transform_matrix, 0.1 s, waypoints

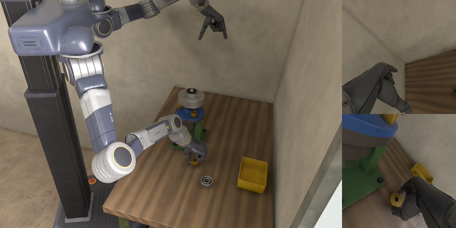R 460 -197 20, -1 0 -100, 100 0 -1, 21, tips 16 21 124, 15 67 125, 7 46 62, -10 43 56, -22 42 51. L 582 175 408, 0 0 -100, -100 -1 0, 72, tips 15 12 123, 16 -105 124, 6 -44 75, -10 -40 68, -22 -39 62. Base. Camera 248 -970 821, 11 81 -58, 99 -12 2
right matrix: -0.001 1.000 -0.006 0.460 1.000 0.001 -0.004 -0.197 -0.004 -0.006 -1.000 0.020; gripper: 0.021; thumb: 0.016 0.021 0.124; index: 0.015 0.067 0.125; middle: 0.007 0.046 0.062; ring: -0.010 0.043 0.056; little: -0.022 0.042 0.051
left matrix: 0.006 -1.000 0.003 0.582 -1.000 -0.006 -0.002 0.175 0.002 -0.003 -1.000 0.408; gripper: 0.072; thumb: 0.015 0.012 0.123; index: 0.016 -0.105 0.124; middle: 0.006 -0.044 0.075; ring: -0.010 -0.040 0.068; little: -0.022 -0.039 0.062
base: 0.000 0.000 0.000

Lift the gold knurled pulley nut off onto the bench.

right matrix: -0.001 1.000 0.003 0.460 1.000 0.001 -0.008 -0.197 -0.008 0.003 -1.000 0.020; gripper: 0.006; thumb: 0.016 0.028 0.123; index: 0.016 0.060 0.124; middle: 0.007 0.045 0.063; little: -0.021 0.042 0.051
left matrix: 0.005 -1.000 0.010 0.579 -1.000 -0.005 -0.004 0.171 0.005 -0.010 -1.000 0.406; gripper: 0.065; thumb: 0.015 0.004 0.124; index: 0.016 -0.097 0.125; ring: -0.010 -0.041 0.066; little: -0.021 -0.039 0.059
